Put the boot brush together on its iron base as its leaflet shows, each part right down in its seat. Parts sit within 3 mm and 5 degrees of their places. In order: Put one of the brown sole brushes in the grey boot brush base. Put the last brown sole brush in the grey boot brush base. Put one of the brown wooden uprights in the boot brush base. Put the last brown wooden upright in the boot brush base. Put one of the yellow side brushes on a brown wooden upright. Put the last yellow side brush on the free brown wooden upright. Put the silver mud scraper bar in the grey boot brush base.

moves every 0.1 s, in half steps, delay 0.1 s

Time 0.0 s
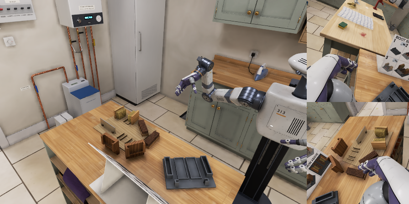C532 R554638497485557419412529537096t515488623i521606624m504606625r487607622l472604602e613674558 L636639381425557535532485593096t515512623i521394624m504394625r487393622l472396602e729643331

hold
R500496500 L500496500
R500488500e500488500 L500488500e500488500
R500476500e502474500 L500476500e500474500
R500464500e502462500 L500462500e500462500
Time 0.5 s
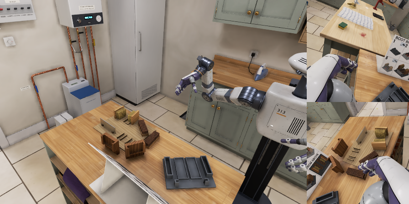C532 R554636497485557419412529537096t515488623i521606624m504606625r487607622l472604602e613674558 L636637381425557535532485593096t515512623i521394624m504394625r487393622l472396602e729642331

R500454500e496456500 L500454500e498456500
R500446500e492450499 L500446500e496450500
R500446500e494448499 L500446500e498450500
R500450500e498450500 L500450500e500450500
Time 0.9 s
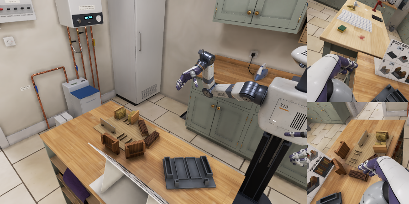C532 R554626497485557419412529537096t515488623i521606624m504606625r487607622l472604602e612665558 L636628381425557535532485593096t515512623i521394624m504394625r487393622l472396602e729634331

R500452500e500452500 L500452500e500452500
R500454500e500454500 L500454500e500454500
R500456500e500456500 L500456500e500456500
R500458500e502458500 L500458500e500458500
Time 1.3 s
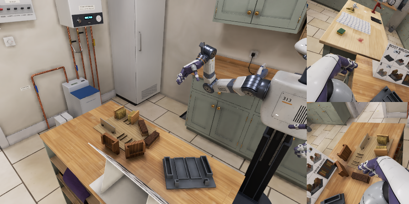C532 R554615497485557419412529537096t515488623i521606624m504606625r487607622l472604602e612653558 L636617381425557535532485593096t515512623i521394624m504394625r487393622l472396602e729622331

R500458500e502456500 L500458500e500456500
R500458500e502458500 L500458500e500456500
R500454500e500456500 L500454500e500454500
R500452500e500454500 L500454500e500454500
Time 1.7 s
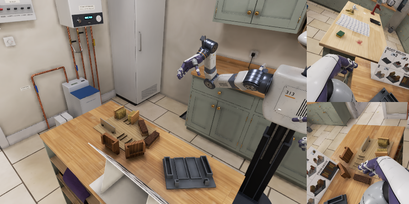C532 R554608497485557419412529537096t515488623i521606624m504606625r487607622l472604602e612646558 L636609381425557535532485593096t515512623i521394624m504394625r487393622l472396602e729615331

R500454500e500454500 L500454500e500454500
R500456500e502456500 L500456500e500456500
R500458500e504458500 L500458500e502456500
R500464500e508462501 L500464500e504460500
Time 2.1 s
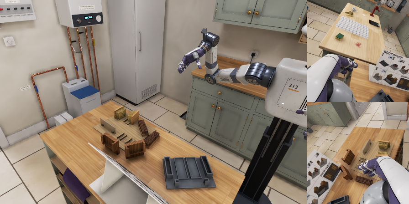C532 R554598497485557419412529537096t515488623i521606624m504606625r487607622l472604602e612637558 L636600381425557535532485593096t515512623i521394624m504394625r487393622l472396602e729606331

R500474500e508472501 L500474500e504470500
Re506486501
R500496500 L500496500
hold
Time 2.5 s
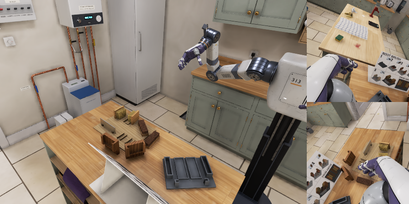C532 R554594497485557419412529537096t515488623i521606624m504606625r487607622l472604602e613631558 L636596381425557535532485593096t515512623i521394624m504394625r487393622l472396602e730600331

hold
hold
hold
B500498501
B500491504
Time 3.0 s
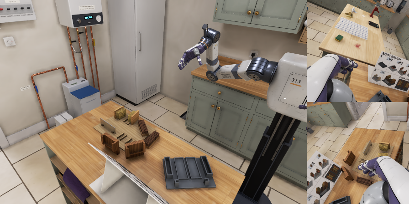C532 R554594497485557419412529537096t515488623i521606624m504606625r487607622l472604602e613631558 L636595381425557535532485593096t515512623i521394624m504394625r487393622l472396602e729600332

B500479508
B499466513
B499454517
B499445520
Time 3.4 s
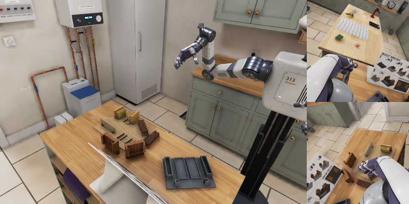C532 R543593500488557419410529534096t515488623i521606624m504606625r487607622l472604602e599631564 L630595387424556532529485595096t515512623i521394624m504394625r487393622l472396602e724600341

B497440522
B495437524
B495437524
B494438524
